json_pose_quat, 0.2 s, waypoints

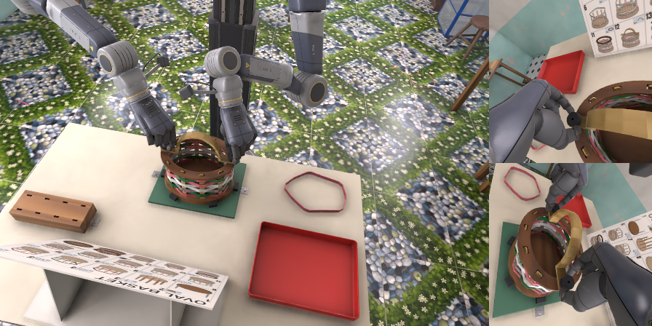R 416 -88 153, 0 0 -100, 57 82 0, 12, tips 15 28 124, 15 65 125, 7 45 63, -10 43 56, -22 42 51. L 418 96 154, 0 0 -100, -82 -57 0, 12, tips 14 -28 124, 15 -65 125, 7 -45 63, -10 -42 56, -22 -41 51. Base. Camera 977 170 813, -63 -5 -77, -16 98 7
{"right": {"position": [0.416, -0.088, 0.153], "rotation": [0.000, -0.298, -0.955, -0.001], "gripper": 0.012, "thumb": [0.015, 0.028, 0.124], "index": [0.015, 0.065, 0.125], "middle": [0.007, 0.045, 0.063], "ring": [-0.010, 0.043, 0.056], "little": [-0.022, 0.042, 0.051]}, "left": {"position": [0.418, 0.096, 0.154], "rotation": [0.001, 0.887, -0.462, 0.001], "gripper": 0.012, "thumb": [0.014, -0.028, 0.124], "index": [0.015, -0.065, 0.125], "middle": [0.007, -0.045, 0.063], "ring": [-0.010, -0.042, 0.056], "little": [-0.022, -0.041, 0.051]}, "base": [0.000, 0.000, 0.000]}

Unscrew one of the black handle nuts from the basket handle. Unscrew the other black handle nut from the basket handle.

{"right": {"position": [0.416, -0.087, 0.153], "rotation": [0.002, -0.431, -0.902, 0.001], "gripper": 0.014, "index": [0.015, 0.067, 0.125], "middle": [0.007, 0.043, 0.064], "ring": [-0.010, 0.042, 0.056], "little": [-0.021, 0.042, 0.051]}, "left": {"position": [0.419, 0.096, 0.154], "rotation": [0.001, 0.811, -0.586, 0.000], "gripper": 0.015, "thumb": [0.014, -0.027, 0.124], "index": [0.015, -0.067, 0.125], "middle": [0.007, -0.044, 0.063], "ring": [-0.010, -0.043, 0.056], "little": [-0.021, -0.040, 0.052]}}
